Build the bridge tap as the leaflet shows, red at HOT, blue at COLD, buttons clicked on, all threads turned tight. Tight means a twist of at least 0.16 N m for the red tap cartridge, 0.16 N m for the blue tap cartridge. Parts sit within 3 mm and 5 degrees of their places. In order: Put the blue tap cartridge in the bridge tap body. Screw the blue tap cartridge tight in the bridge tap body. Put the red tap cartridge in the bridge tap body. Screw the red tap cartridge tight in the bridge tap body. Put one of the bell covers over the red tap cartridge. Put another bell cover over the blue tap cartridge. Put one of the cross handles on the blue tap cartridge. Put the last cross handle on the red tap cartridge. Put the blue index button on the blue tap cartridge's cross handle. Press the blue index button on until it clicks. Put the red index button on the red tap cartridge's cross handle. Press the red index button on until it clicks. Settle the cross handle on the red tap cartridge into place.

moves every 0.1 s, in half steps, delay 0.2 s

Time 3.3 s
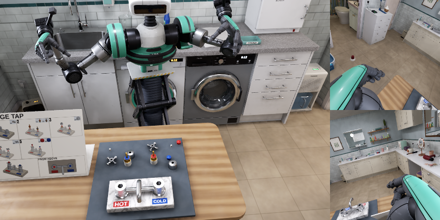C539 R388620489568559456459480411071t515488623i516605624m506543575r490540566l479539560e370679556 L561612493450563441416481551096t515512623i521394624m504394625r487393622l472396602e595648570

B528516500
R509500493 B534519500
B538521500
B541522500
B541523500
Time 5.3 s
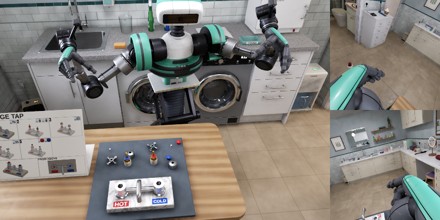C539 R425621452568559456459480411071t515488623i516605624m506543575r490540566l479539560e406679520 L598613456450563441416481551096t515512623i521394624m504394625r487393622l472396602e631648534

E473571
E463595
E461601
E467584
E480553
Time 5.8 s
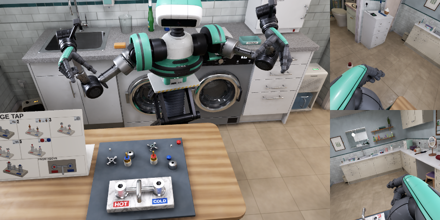C539 R425620452568559456459480411071t515488623i516605624m506543575r490540566l479539560e406679520 L598612456450563441416481551096t515512623i521394624m504394625r487393622l472396602e631648534

hold
hold
hold
hold
hold
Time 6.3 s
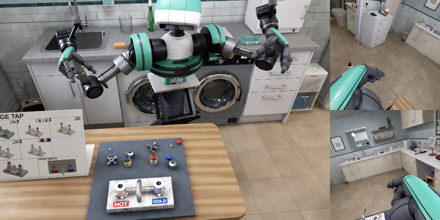C539 R425620452568559456459480411071t515488623i516605624m506543575r490540566l479539560e406679520 L598612456450563441416481551096t515512623i521394624m504394625r487393622l472396602e631648534

hold
R511522494501494506500t500504501i500497501
R523548487501490510500t500509501i500491501
R532564480502486514500t500511501i500489501
R534566479502486516500t500513500i500488500
R534566479502486516500t500512500i500487500
R534566481504484516500t500513500i500487500
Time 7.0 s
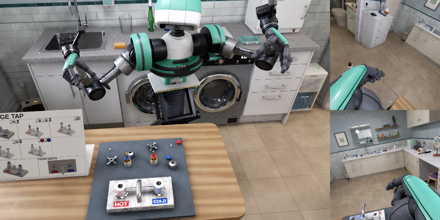C539 R430631449566565461468478408056t515498624i516595625m506543575r490540566l479539560e410685522 L598612456450563441416481551096t515512623i521394624m504394625r487393622l472396602e631648534

R534568481504482518500t500503500i500497500
R534568481502482518500t500513500i500489500m500500498r500500499l500500499
R534568479503480520500t500502500i500497500m500500499r500501500l500500499
R536566479503478524500t500504500i500495500l500501500
R536566479503476526500t500504500i500494500l500500501
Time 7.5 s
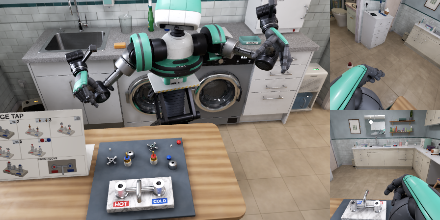C539 R438649444560575473486477404033t515514625i516579625m506543574r490540566l479539559e413691525 L598612456450563441416481551096t515512623i521394624m504394625r487393622l472396602e631648534

R536566479503474526500t501519497i502480496m500500498r500500498l500500498
R536566479506472528500t500500499i500499500m500500501r500499500l500499500
R536566479506472531500t500496500i499507500
R536566479504470534500i498512502r500500501l500500501
R538566481504468534500
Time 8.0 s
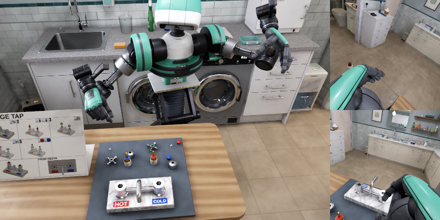C539 R447667439544589489515481403019t516522623i516569624m506543573r490540565l479539559e411689525 L598612456450563441416481551096t515512623i521394624m504394625r487393622l472396602e631648534

R538566481504468532500
R536568481504468532500
R528570484504474528500
R521572489503480522500
R513570494502486514500
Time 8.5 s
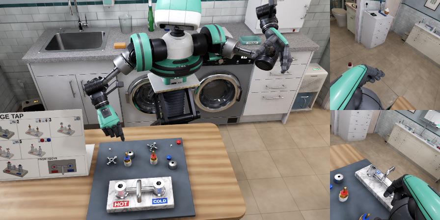C539 R456686435517599503546494411029t515516624i515578626m506543574r490540566l478539559e408682521 L598612456450563441416481551096t515512623i521394624m504394625r487393622l472396602e631648534

R506562497501492508500
R502538500
hold
hold
hold
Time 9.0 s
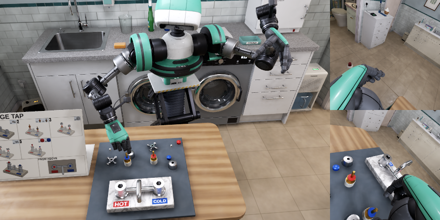C539 R458700433507600505554501416029t515516624i515578626m506543574r490540566l478539559e408683521 L598612456450563441416481551096t515512623i521394624m504394625r487393622l472396602e631648534

hold
hold
R500498502
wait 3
R500528498498498500500t500506500i500494500
R499556494
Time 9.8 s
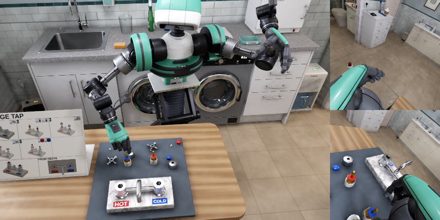C539 R458700434507600505553500415029t515516624i515578626m506543574r490540566l478539559e408683522 L598612456450563441416481551096t515512623i521394624m504394625r487393622l472396602e631648534

R499572496i500494500
R499568496t500504500i500494500
R500554500i500494500
R500534500t500503500i500494500
R500516500t499503500i500494500
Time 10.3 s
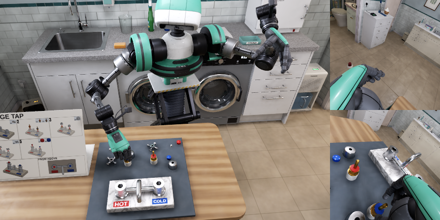C539 R458716432507600504554500416018t515523624i515569626m506543574r490540566l478539559e410688525 L598612456450563441416481551096t515512623i521394624m504394625r487393622l472396602e631648534

Rt499504500i500494500
Rt500504500i501493500
Rt500499500i500497499
Rt501508498i501490497m500500499r500500499l501500499
Rt502517495i503483493m500500497r500500497l501500497
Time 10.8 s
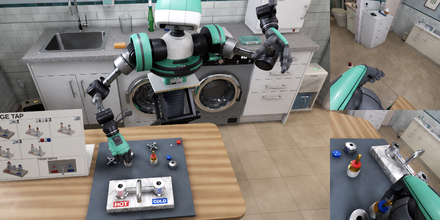C539 R458718432507600504554500416012t515525625i516563626m506543574r490540566l478539559e411689526 L598612456450563441416481551096t515512623i521394624m504394625r487393622l472396602e631648534

R500496502t503524492i504479491
R500486500t502523493m500500497r500500497l501500497
R500472500t502523493i503479492m500500497r500500497l501500498
R500458500m500500497r500500497l501501498
R502448500m500500497r500500497l500500498
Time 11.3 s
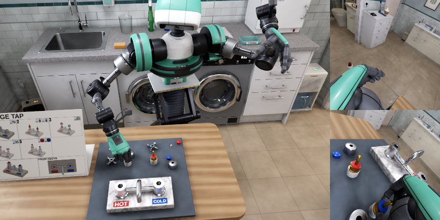C539 R458715432507600504554500416010t515527624i518561625m506544571r490540562l479539556e410688525 L598612456450563441416481551096t515512623i521394624m504394625r487393622l472396602e631648534

R511438489500494500500
R523432473500486500500t504522493m500500497r500501497l500500498
R542440450500478500500
R559456430500472498500t505522493m500500497l500501498
R568466420500470498500i501478491m500500497r499501498
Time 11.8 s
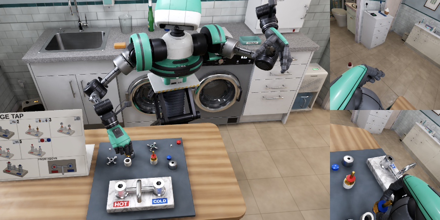C539 R462700427507600505562500421010t514527624i519561626m506544566r491541558l479540553e411682514 L598612456450563441416481551096t515512623i521394624m504394625r487393622l472396602e631648534

R572470418500470500500
R574476418500470500500m500501498r499501499l500501499
R574482418498470500500
R574490418498472498500
R574496420498476498500r500502499l500501500
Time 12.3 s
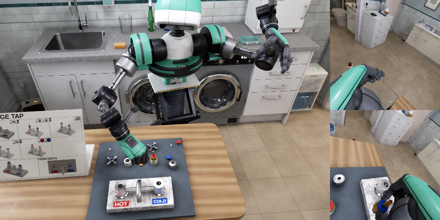C539 R480693406505600508580500441010t516527624i517561625m506544563r490542556l478541551e433676488 L598612456450564441416481550096t515512623i521394624m504394625r487393622l472396602e631648534

R564504433498484500500
R548508449498490500500
R527508472498496500500
hold
hold
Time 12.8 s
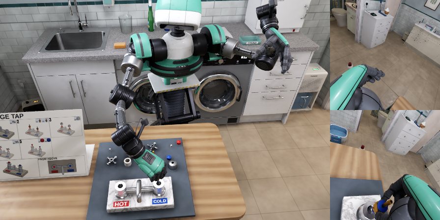C539 R494694390505600508588500452011t516527624i517561625m506545562r490543556l478542551e454662476 L598613456450563441416481550096t515512623i521394624m504394625r487393622l472396602e631648534

hold
hold
hold
Rt501522493
R500502502
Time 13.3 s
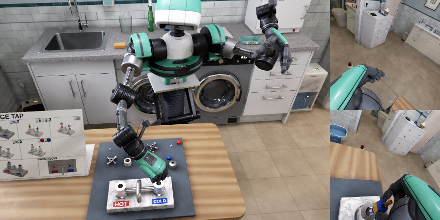C539 R494694390504600507588500452011t516527624i517561625m506545562r490543556l478542551e454662476 L598612456450563441416481551096t515512623i521394624m504394625r487393622l472396602e631648534

R501506504
R501510506
R501510506
R501510506
R501508506
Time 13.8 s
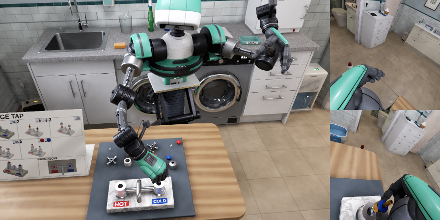C539 R494696391504600507588500452010t515527624i517561625m506545562r490543556l478542551e453664476 L598612456450563441416481551096t515512623i521394624m504394625r487393622l472396602e631648534

R499510506
R499510506
R500510502
R502508498
R504510497
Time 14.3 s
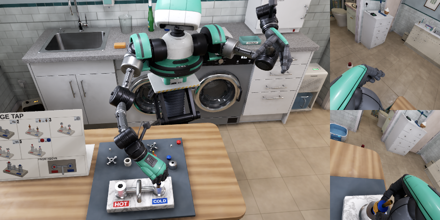C539 R494699392505600507588499452010t515527624i517561625m506545562r490543556l478542551e452667477 L598612456450563441416481551096t515512623i521394624m504394625r487393622l472396602e631648534

R502510500
R500510502
R498514500
R500512500
R500510500
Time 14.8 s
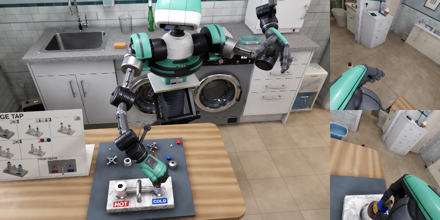C539 R495701392504600507588500452010t515527624i517561625m506545562r490543556l478542551e453668477 L598612456450563441416481551096t515512623i521394624m504394625r487393622l472396602e631648534

R500508502
R500504500
R500504500
hold
hold
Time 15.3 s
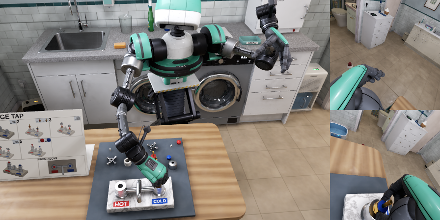C539 R495703392505600507588499452011t515527624i517561625m506545562r490543556l478542551e453668478 L598612456450563441416481551096t515512623i521394624m504394625r487393622l472396602e631648534

R498504498500540502500
R496504499500582502500t503528490i503473487
R496504501498606500500t503529489
R496504503498612500500i503473487
R498504502498616500500
R498504502500618500500t506528490
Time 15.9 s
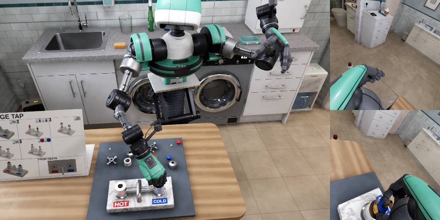C539 R494703392507600504548500412010t513527624i518560625m506545562r490543556l478542551e444679485 L598612456450563441416481551096t515512623i521394624m504394625r487393622l472396602e631648534

R500504502500620502500
R500504502498620502500
R501504504498620502500
R503504504500618502500t508529490
R504504503500604502500
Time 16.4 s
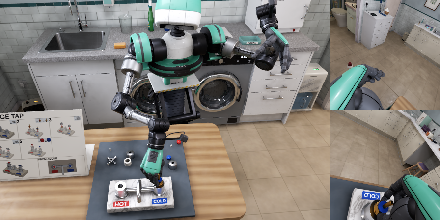C539 R494703393507600495447499415010t512527624i517560625m506545562r490543556l478542551e458680482 L598612456450563441416481551096t515512623i521394624m504394625r487393622l472396602e631648534

R504502503499584504500
R504502501500572502500
R504504501500560502500
R504502501500536502500
hold
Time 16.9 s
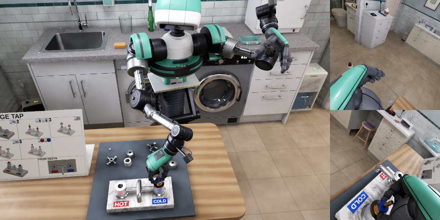C539 R494703393501600492402500479010t512527624i517561625m506545562r490543556l478542551e481666478 L598612456450563441416481551096t515512623i521394624m504394625r487393622l472396602e631648534

hold
hold
Rt505519495i502481493
R502502498500496500500t501504499i500495499
R502500498500474500500t500499500i500501500
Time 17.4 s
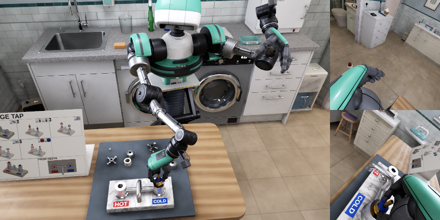C539 R494703393500600491401499489010t513528624i517561625m506545562r490543556l478542551e483663477 L598612456450563441416481551096t515512623i521394624m504394625r487393622l472396602e631648534

R500498498500450498500t500498500i501501500
R498496498500436498500t500498500i501501500e423564512
R498496498502422498500t500497500i501501500
R498498498502404498500t500495500i500506499m500499503r500499502l500499501
R500498498500390498500t501496500i499506499m500499507r500496504l501498505
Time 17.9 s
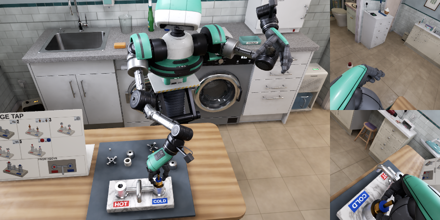C539 R494703393503600492411499454015t513525624i516565626m506545562r490543556l478542551e469676480 L598612456450563441416481551096t515512623i521394624m504394625r487393622l472396602e631648534

R500498498500384498500t502497500m500498507r500499505l500499503e402524525
R500498498500384498500t502501500i499502500m500498505r500499503l501499505
R500500498502384498500m500500506r500501504l501499504
R501498496502384498500
R501498496500384498500i500499500m500501502r500501503l501499502
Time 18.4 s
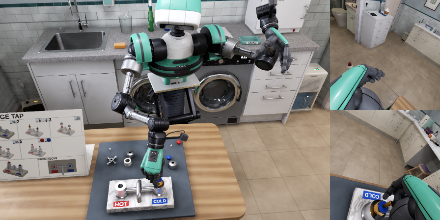C539 R494703393508600500491500400020t515521624i515571625m506542570r490541561l478540556e447681485 L598612456450563441416481551096t515512623i521394624m504394625r487393622l472396602e631648534

R500496498499410496500m500501501r500500502l500500502
R500496498499454496500
Rr500499501
Rr500499501
hold
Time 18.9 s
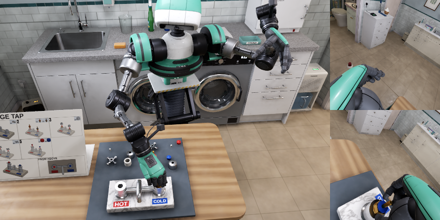C539 R494702392506600505559501420019t515522624i515571625m506543574r490541565l478539560e446676483 L598612456450563441416481551096t515512623i521394624m504394625r487393622l472396602e631648534

hold
hold
R500502500
hold
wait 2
R498500502500484500500t500504500i500496500
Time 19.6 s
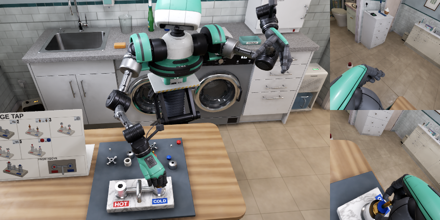C539 R494703392506600505559500419019t515522624i515571625m506543574r490540566l478539560e446677483 L598612456450563441416481551096t515512623i521394624m504394625r487393622l472396602e631648534

R499502504500470500500
R498502502500476500500
Rt500503500i500496500
R500502500
R500502502500508500500t500503500i500496500
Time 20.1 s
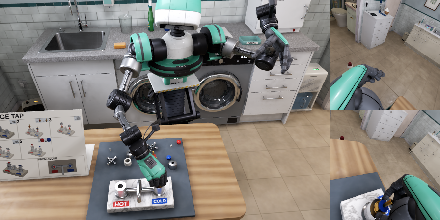C539 R494703393505600506570501429014t515526624i516567625m506543574r490540566l478539560e447675482 L598612456450563441416481551096t515512623i521394624m504394625r487393622l472396602e631648534

R500502502500548500500t500498500i500496500e496532519
R498502500500590500500t500502500i500497500
R498500502498616500500t501514497i501487496m500500498r500500499l501500498
R496498503498622502500t503526492i504477491m500500497r500500497
R498498502498624502500t504529489i505473488m500500497l501500497
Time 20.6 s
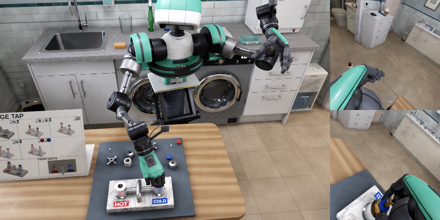C539 R494704393508600503524501403011t515527624i515564626m506543574r490540565l479539559e446682486 L598612456450563441416481551096t515512623i521394624m504394625r487393622l472396602e631648534

R500498500500626500500i504473488m500500497r500500497
R500496500498626500500t503529489i504472488m500500497r500500497l501500497
R500496502498622502500m500500497
R502496502501606504500m500500497r500500497l500500498
R502496500501586504500t506530489i502473488m500500497l500500498e581432473
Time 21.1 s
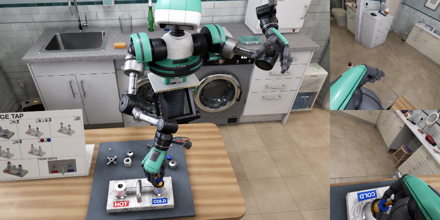C539 R494704393506600493423500436009t513528624i519562625m506544568r490540561l479539555e466680482 L598612456450563441416481551096t515512623i521394624m504394625r487393622l472396602e631648534

R500496500500574502500m500500497r500501497l500500498
R498496500500558500500
R498494502500532500500t507530488m500501498l500501498
hold
Rm500501498r499501499
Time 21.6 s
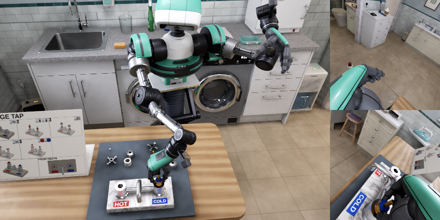C539 R494704393501600491401500489010t514528624i515563625m506544565r490541557l479540553e483664477 L598612456450563441416481551096t515512623i521394624m504394625r487393622l472396602e631648534

hold
Rt503517495i503484495r500501500
Rt500502500i500498500m500500501r501499500
R500494498500486500500t500499500i500501500
R498498498500458500500t500499500i500501500
R498502500502436500500t500499499i500502499
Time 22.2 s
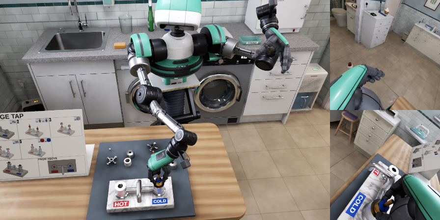C539 R494703393501600491401500489012t515527625i515564626m506545563r491541557l479540552e482665477 L598612456450563441416481551096t515512623i521394624m504394625r487393622l472396602e631648534

R498506502502424500500t500498500i500502500
R500504500502408498500t500496500i500505500m500500502r499500503l500500502
R500500498502392498500t500496500i500505500m500497504r499499504l500499503e399546527
R498496498500384498500t500498500m500498505l499501504
R498496498500384498500m500500503r500500505l500499505
